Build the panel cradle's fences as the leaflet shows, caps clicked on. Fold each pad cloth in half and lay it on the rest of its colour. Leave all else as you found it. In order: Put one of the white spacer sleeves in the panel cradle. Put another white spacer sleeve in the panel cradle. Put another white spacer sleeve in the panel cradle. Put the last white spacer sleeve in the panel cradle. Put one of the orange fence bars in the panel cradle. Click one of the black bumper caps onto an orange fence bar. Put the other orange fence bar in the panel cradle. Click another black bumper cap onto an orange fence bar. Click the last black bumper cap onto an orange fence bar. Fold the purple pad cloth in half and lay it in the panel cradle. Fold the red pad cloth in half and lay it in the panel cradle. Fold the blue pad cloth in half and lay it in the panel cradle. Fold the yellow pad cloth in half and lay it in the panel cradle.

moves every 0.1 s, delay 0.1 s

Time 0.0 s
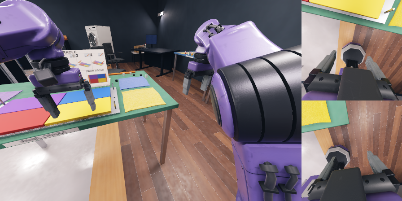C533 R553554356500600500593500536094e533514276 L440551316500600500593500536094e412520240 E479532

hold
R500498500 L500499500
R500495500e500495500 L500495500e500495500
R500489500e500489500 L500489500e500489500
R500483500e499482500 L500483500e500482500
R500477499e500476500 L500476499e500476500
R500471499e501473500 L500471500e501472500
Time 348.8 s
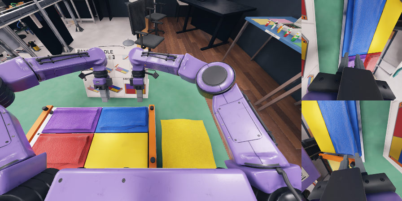C554 R487615334501588452500548588022e548552306 L439615334500588452500452412022e397545291 E500554

R526481494510500501500 L526481494510500500500e497490492
R535478493513501501500 L535479493513500500500e498488492
R542479493515501501504 L541479493515500500504e502486493
R547485493514500500500 L547485493514500500500e508486498
R550491493512500500505 L551491493512500500507e515488504
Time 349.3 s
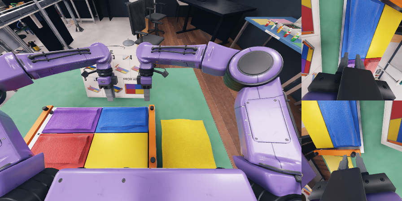C554 R498608332500594466500534594026e563540303 L451608332500594466500466406026e397542289 E500554

R551497493509500500500 L552497493509500500500e520490509
R552500493508500500505 L553500494508500500505
R553501493507500500500 L554501494507501499500
R554501493507500500505 L555501494507501499505
R555501493507501499500e550499476 L555501494507501499500
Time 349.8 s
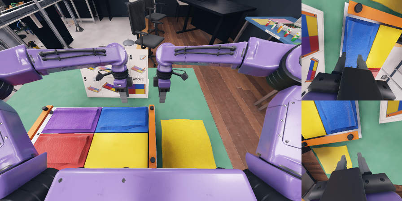C554 R518607330499598479500521598041e583533296 L471607330499597478500478403041e404537291 E500554

R556502494507501499505 L556502495508500500505e535493514
R557503495506501499500 L556503496508500500500
R557504496506500500504 L558504496507500499505
R558504496506500500500 L558505496507501499500
R559505496507500500505 L559505497507501499504e546498511
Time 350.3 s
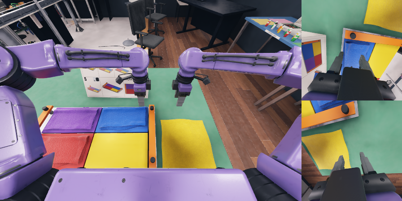C554 R540608328499599488501512599050e603534286 L492608328499599487499487401051e418534297 E500554

R560506497507500499500 L560506498507501500500e549500509
R560507498507501499503 L560507499507500499504e551502508
R555507499506501499500 L556507499507500500500e548503505
R549507499505500499500 L550507500506500499500
R539506499504500499500 L540506500505500499500
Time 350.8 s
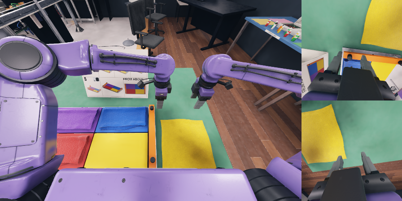C554 R562610327499600497502503600058e620542271 L514610327499600496499496400059e437534300 E500554

R530505499503500499500 L529505501
R518503500 L518503501
R510502500501500499503 L509501500501500500500
hold
L500500500
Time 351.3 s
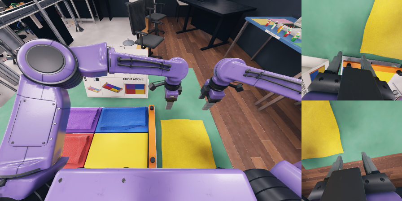C554 R571612327500600500502500600061e626548264 L524612327500600500498500400059e448535301 E500554

hold
hold
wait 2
B496500500
B486500500
B470500500
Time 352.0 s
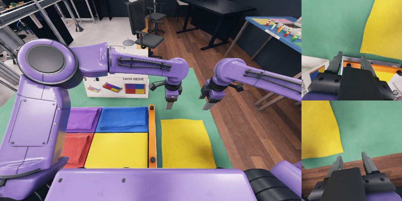C555 R572612326500600500502500600061e627548263 L524612327500600500498500400059e448535300 E500554

B455500500
B444500501
B439500501
B439500501
B444500500
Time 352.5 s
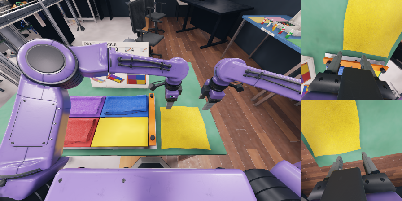C554 R572612327500600500502500600061e627548264 L524612328500600500498500400059e448535301 E500554

B453500500
B466500500
B483500500
hold
hold
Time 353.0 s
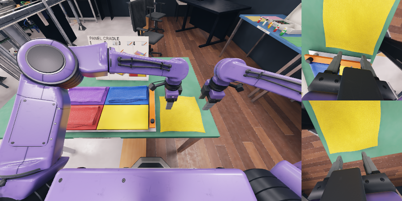C554 R572611327500600501502499600061e627548265 L524611328500600501498501400059e448535302 E500554

hold
hold
hold
hold
hold
